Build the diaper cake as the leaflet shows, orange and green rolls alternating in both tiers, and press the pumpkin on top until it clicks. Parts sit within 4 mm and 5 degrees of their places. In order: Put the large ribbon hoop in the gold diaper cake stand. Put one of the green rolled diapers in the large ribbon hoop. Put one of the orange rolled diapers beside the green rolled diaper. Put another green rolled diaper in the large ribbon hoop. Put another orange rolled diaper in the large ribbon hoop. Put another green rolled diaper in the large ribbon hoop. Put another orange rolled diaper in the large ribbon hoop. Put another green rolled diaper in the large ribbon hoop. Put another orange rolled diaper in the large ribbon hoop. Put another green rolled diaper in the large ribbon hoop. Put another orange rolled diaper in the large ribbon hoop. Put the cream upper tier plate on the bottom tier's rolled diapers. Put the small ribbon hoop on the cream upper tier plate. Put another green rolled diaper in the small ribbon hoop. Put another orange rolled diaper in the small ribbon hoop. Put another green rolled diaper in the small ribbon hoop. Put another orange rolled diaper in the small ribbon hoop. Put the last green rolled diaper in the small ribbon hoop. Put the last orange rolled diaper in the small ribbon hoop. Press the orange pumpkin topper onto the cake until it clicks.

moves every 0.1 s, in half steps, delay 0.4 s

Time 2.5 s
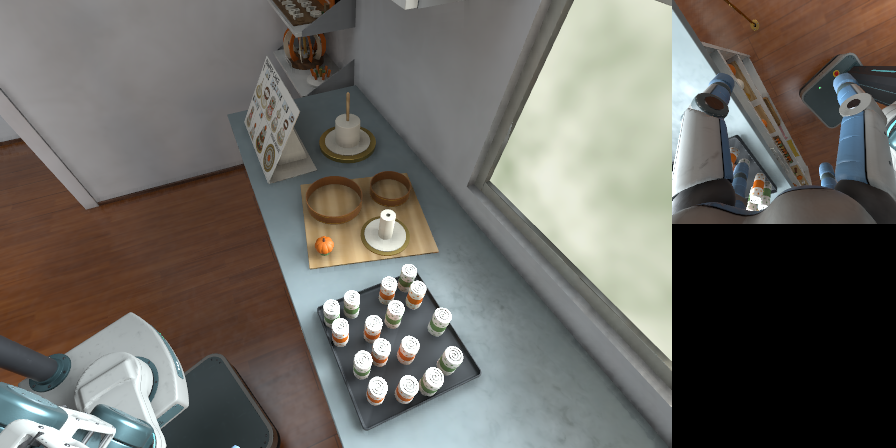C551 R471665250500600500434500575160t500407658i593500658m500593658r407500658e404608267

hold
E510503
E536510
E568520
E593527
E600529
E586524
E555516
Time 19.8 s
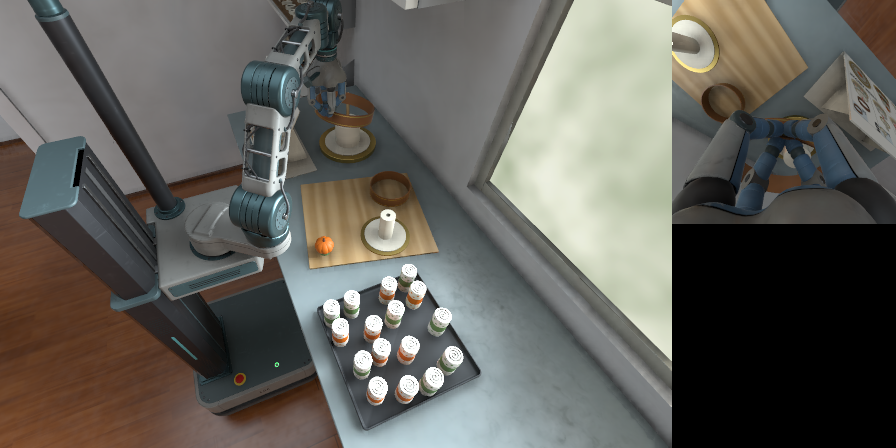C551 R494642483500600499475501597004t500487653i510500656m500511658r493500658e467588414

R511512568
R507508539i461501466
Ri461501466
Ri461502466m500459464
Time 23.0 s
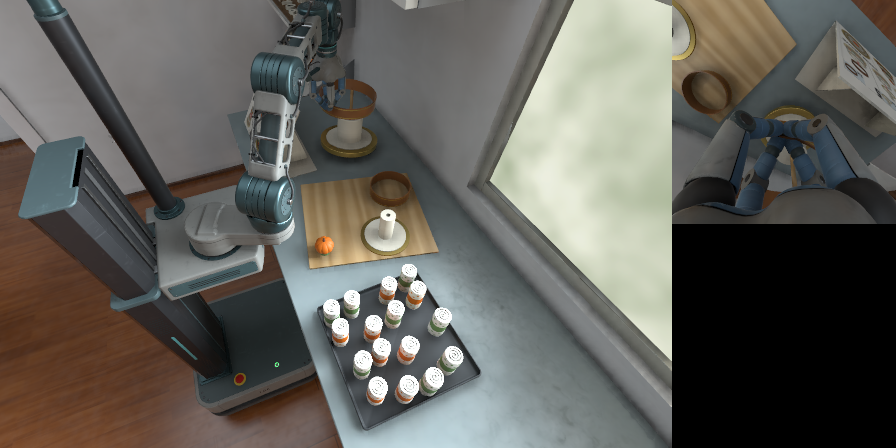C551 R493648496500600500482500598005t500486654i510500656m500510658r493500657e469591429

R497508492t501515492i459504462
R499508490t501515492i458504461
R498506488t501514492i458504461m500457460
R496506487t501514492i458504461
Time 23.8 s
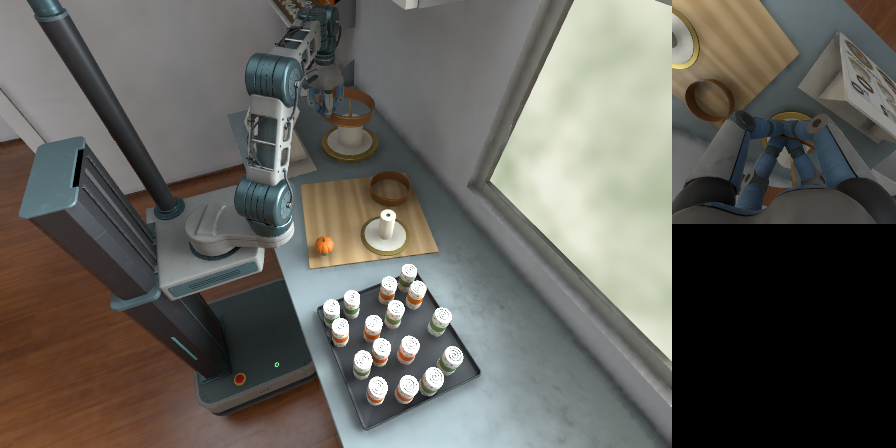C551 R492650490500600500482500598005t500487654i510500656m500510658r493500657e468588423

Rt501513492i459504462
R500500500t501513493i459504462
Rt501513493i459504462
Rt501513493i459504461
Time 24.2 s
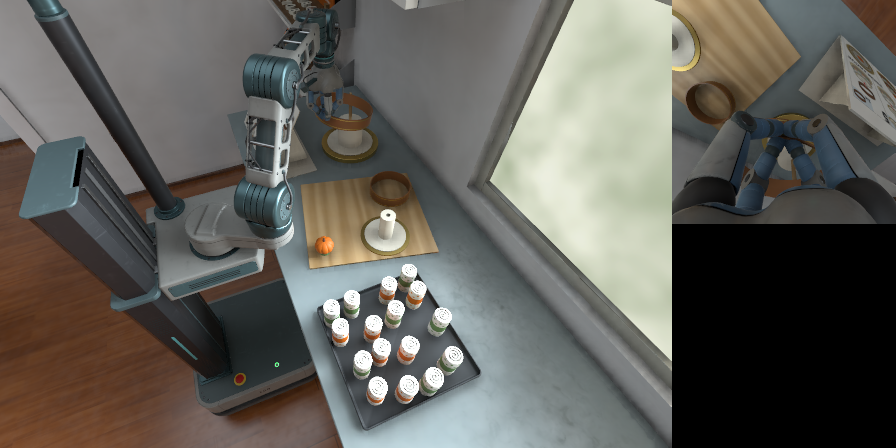C551 R491651488500600500481500598004t500487654i510500656m500511658r493500657e467587420

Rt501513493i459504461
R498494500500500498500t501513493i459504461
R496486497503500494500t501513493i459504461
R493474495508500487500t501513493i459504461
R487460490511500479500t501512493i459504461
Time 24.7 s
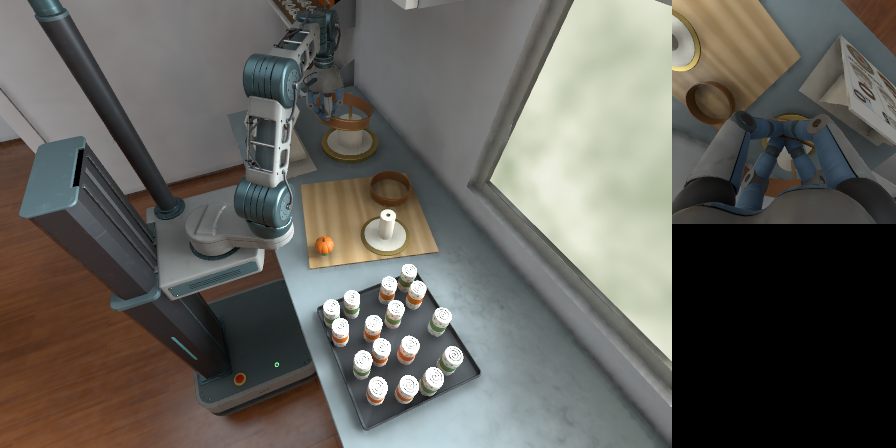C551 R491651488500600500481500598004t500487654i510500656m500510658r493500657e467587420

R491458493511498479500t501512493i459504461
R501470508506494485500t501512494i459504461
R520486533503488490500t501512494i458504461
R535496564501480496500t501512494i458504461
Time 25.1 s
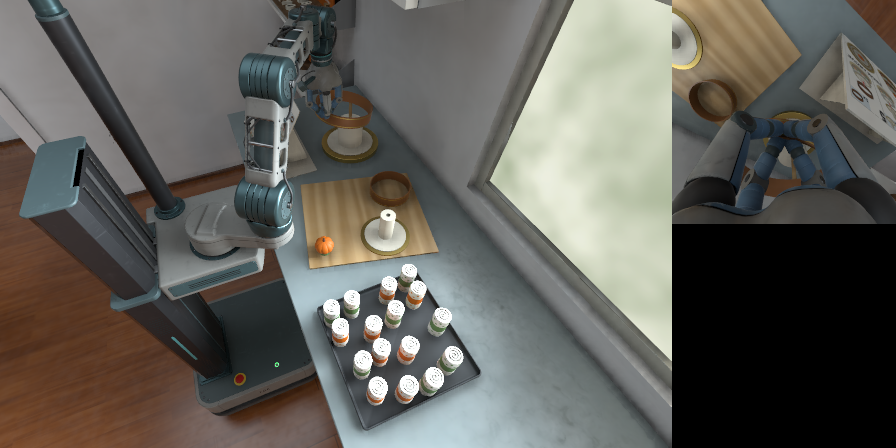C551 R491648488504600503481498598004t500487654i510500656m500510658r493500657e464586418

R543500579500474498500t502512493i458504460
R547502583500472498500t502512493i458504460
R541500568500476498500t502512494i458505460
R528500548502484498500t502512494i458505460
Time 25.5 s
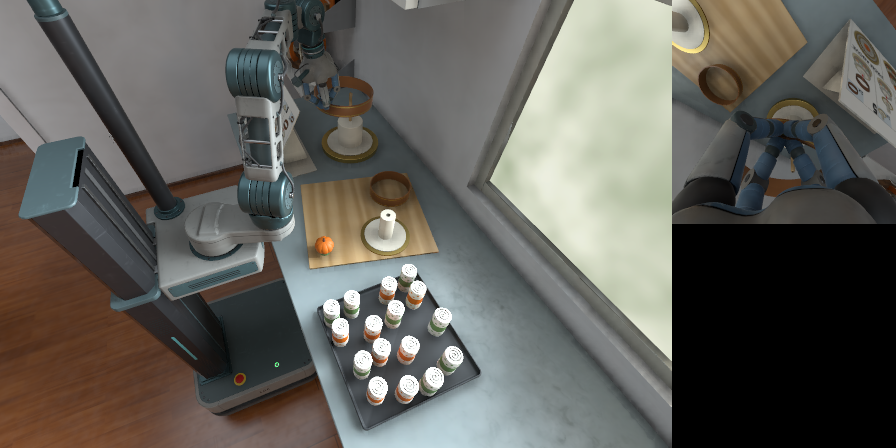C551 R492641492514599510474494596005t500487654i510500656m500511658r493500657e461584422

R514498526502490498500t502511494i458505460
R507498509t502512494i458505460
Rt502511494i458505459
Rt502511494i458505459
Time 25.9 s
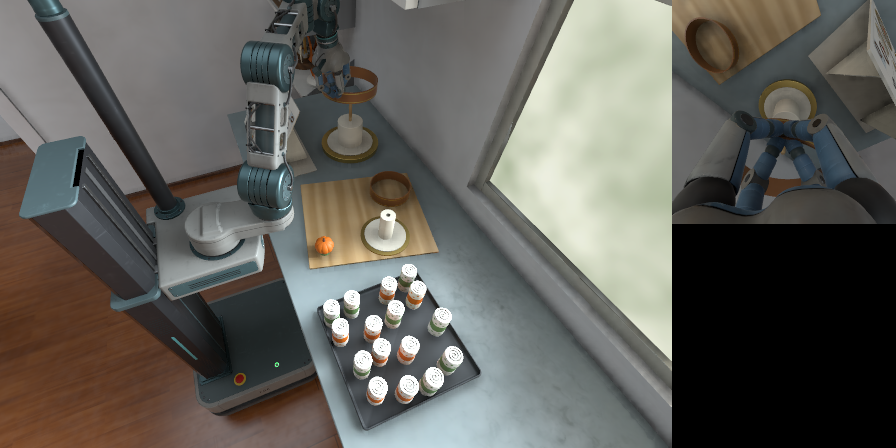C551 R500642506512599511458495591004t500487654i510500656m500511658r493500657e464587436

Rt502511494i458505459
Rt502511494i458505459
R500498500t502511494i458505459
Rt502511494i458505459
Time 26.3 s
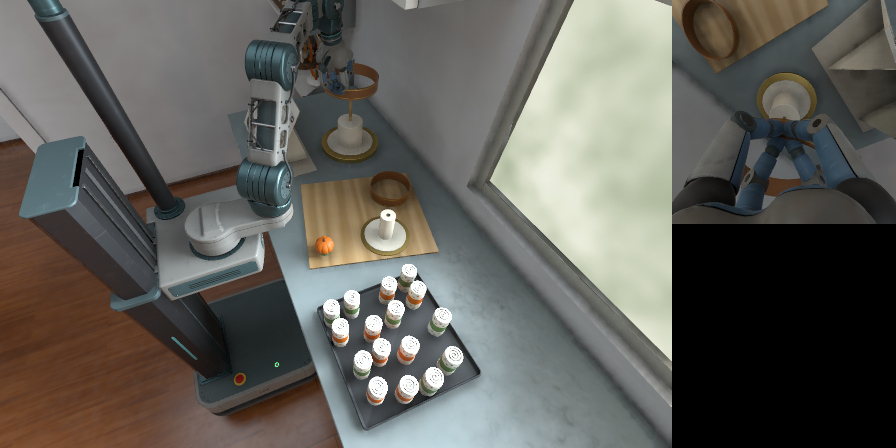C551 R502642510512599512454494589005t500487654i510500656m500510658r493500657e465588439

Rt502511494i458505459
Rt502511495i458505459
Rt502511495i458505459
R500502500t502511495i458505459
R500512500t502511494i458505458
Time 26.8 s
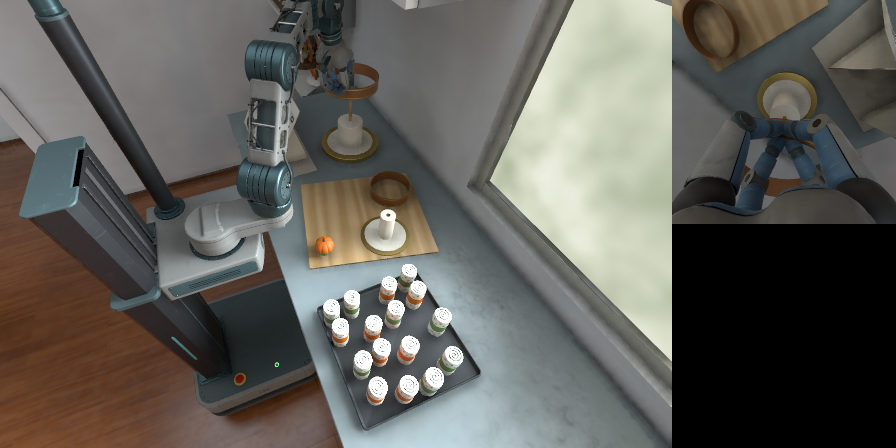C551 R502642510512598513454494589005t500487654i510500656m500510658r493500657e465588439

R500526500502500498500t502511494i458505458
R500552500505500497500t502511494i458505458e516524474
R500576500505500497500t502510495i458505459e515526468
R498594502505500497500t502511494i458507459m498458462e510522475
R498600502t502511494i458507459m498458462e510524487
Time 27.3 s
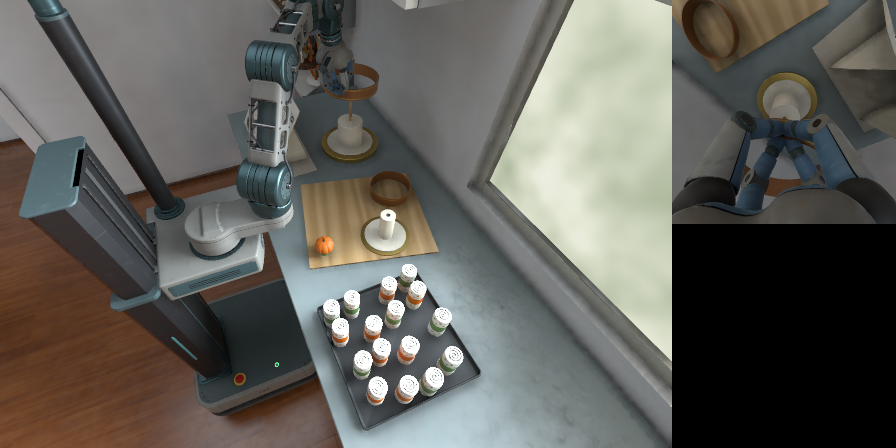C551 R502644510512598513454494589005t500487655i510500656m500511658r493500657e466589437

R498604500t502511494i458507459m498458462e509522493
R500604498t502511494i458507459m498458462e510522501
R500604500t502511494i458507459m498458462e509528505
R500602500t502511494i458507459m498458462
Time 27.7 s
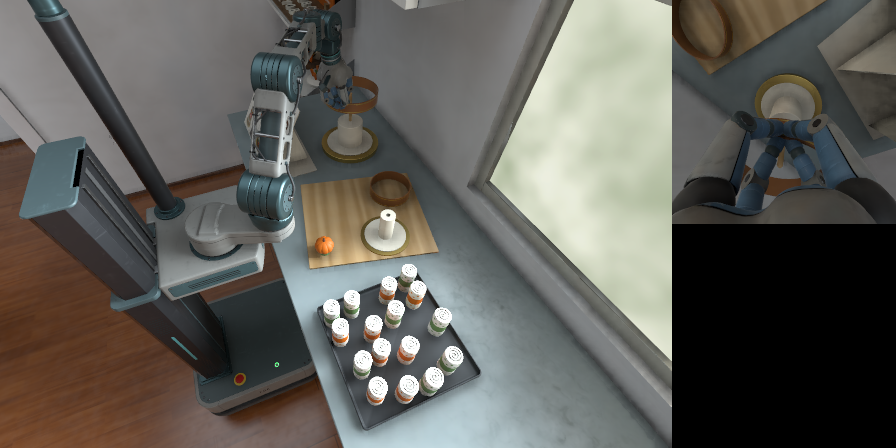C551 R502658510515598514455494589005t500487654i510500656m500510658r493500657e468593434

R500596498t502511495i458507460m498458462
R500586498502500500500t502511495i458507460m498457462
R498564500t502511494i458507459m498457461
R500544498t502511494i458507460m499457461
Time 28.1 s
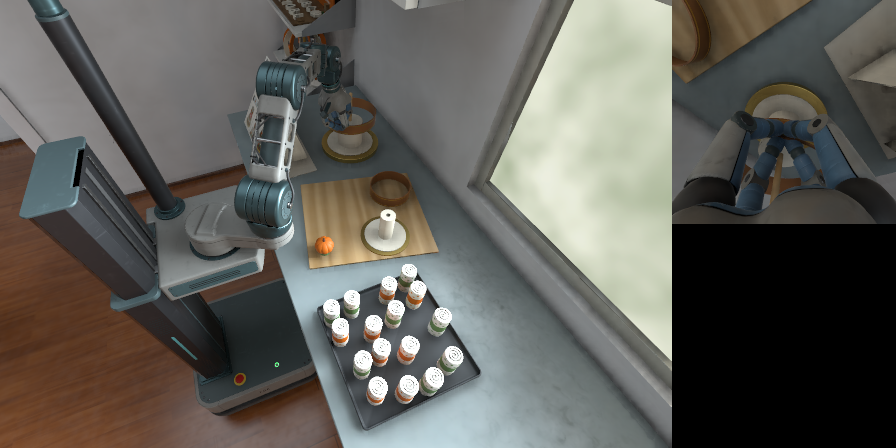C551 R502680510515598515454494589004t500487654i510500656m500510658r493500657e469599435

R500530500t502511494i458507460m499457461
R500524500t502508496i466503472m499465473r533500474
R500512500t501503499i487503493m500487493r512500493
R500504498t500499500i501500500m500501500r499500500
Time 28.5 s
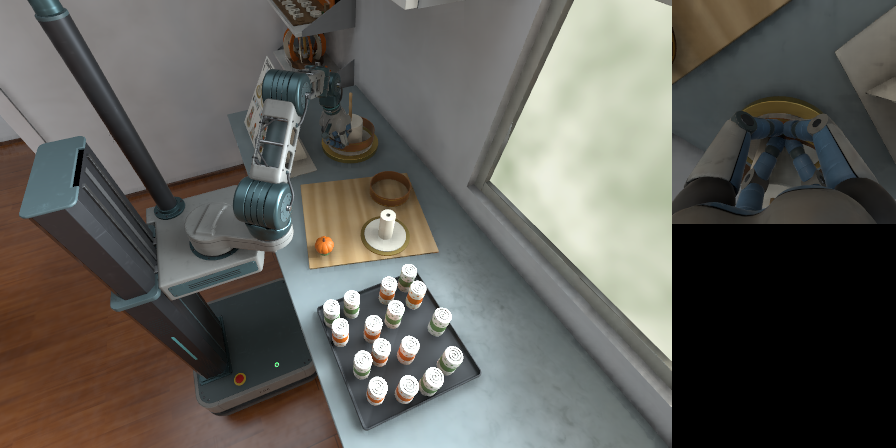C551 R502698510515598515455493589004t500487655i510500656m500510658r493500657e471605438

Rt500497500i503500500m500503500r497500500
Rt500495500i505500499m500504499r495500499
Rt500488502i511500500m500512498r484500499
Rt500487502i513500501m500513498r482500499
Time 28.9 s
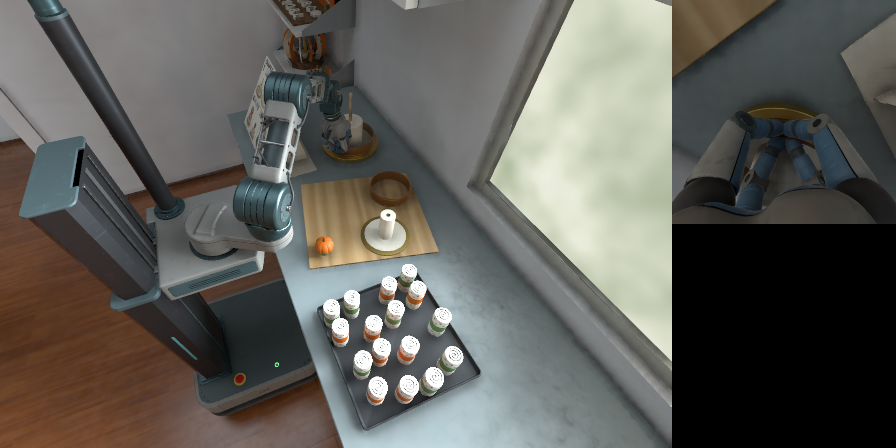C551 R502702510515598516454493589005t500487655i511500656m500511658r493500658e471606439

Rt500494502i508500501m500509499r488500500
Rt500502501i503500501m500502500r497500500
hold
Rr502500500
